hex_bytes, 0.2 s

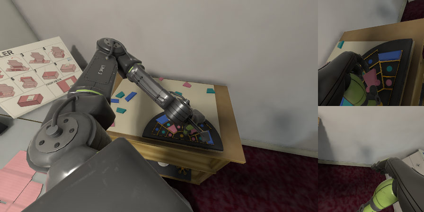R 495 282 134, 0 100 0, 70 0 72, 96, tips 15 -12 123, 21 106 124, 4 106 125, -13 107 122, -28 104 102. L 151 487 283, 0 100 0, -82 0 -58, 19, tips 17 -23 107, 17 -69 108, 6 -45 63, -10 -43 55, -22 -42 51. Base. Head 44 49. Camera 538, 0 75 66, 100 0 0

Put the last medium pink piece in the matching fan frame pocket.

80080080080080080000080080080080080080080080080080080080080080080080E81982E8057FA822F57800800800800800800800800800800800800800800800800800800800800
